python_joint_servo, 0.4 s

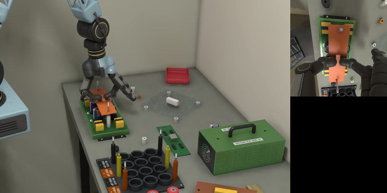R joints -9 21 -1 139 -8 14 30, 501 57 87, 10 -2 -99, 97 -24 11, 5, tips 0 -17 157, 30 105 172, 0 11 159, -30 103 173. Torso joints 540. Base. Camera -179 -1329 922, 46 75 -47, 86 -52 2
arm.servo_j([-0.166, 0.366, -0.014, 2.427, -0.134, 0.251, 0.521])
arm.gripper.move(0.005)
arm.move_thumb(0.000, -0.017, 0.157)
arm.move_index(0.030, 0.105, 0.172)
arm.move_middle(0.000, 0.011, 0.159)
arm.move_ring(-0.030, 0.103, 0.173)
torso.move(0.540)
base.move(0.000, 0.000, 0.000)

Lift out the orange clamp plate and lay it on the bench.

arm.servo_j([-0.151, 0.294, 0.002, 2.418, -0.120, 0.333, 0.504])
arm.gripper.move(0.000)
arm.move_thumb(0.000, -0.002, 0.149)
arm.move_index(0.030, 0.099, 0.175)
arm.move_middle(0.000, -0.013, 0.144)
arm.move_ring(-0.030, 0.107, 0.170)
